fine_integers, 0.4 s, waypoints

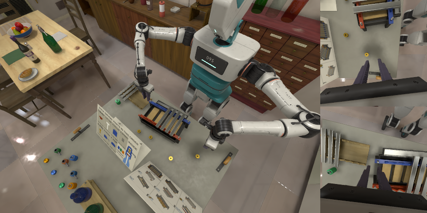R 478 -228 164, 3 1 -100, -18 98 0, 27. L 440 285 193, 0 -1 -100, -97 -24 0, 33. Base. Camera 755 276 986, -31 -40 -86, -73 68 -5
47834,-22805,16382,-2817,30980,113,2696,44025,28524,19258,24716,-19305,117,3325,0,0,0

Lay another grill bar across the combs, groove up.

48231,-37944,10217,-2033,31269,-18,2696,44029,28518,19259,24723,-19311,105,3325,0,3,1
